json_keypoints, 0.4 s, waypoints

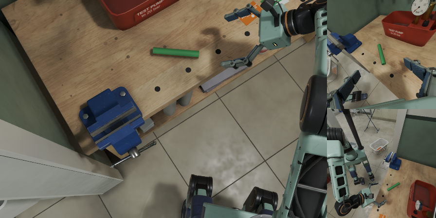R 556 197 984, -7 74 -67, 100 9 0, 138. Camera 109 278 1813, 25 6 -97, 21 -98 -1
{"arm": {"points": [564.7, 108.7, 1064.4, 477.4, 190.0, 984.4, 634.7, 204.7, 983.7]}}

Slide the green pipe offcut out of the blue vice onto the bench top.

{"done": true}
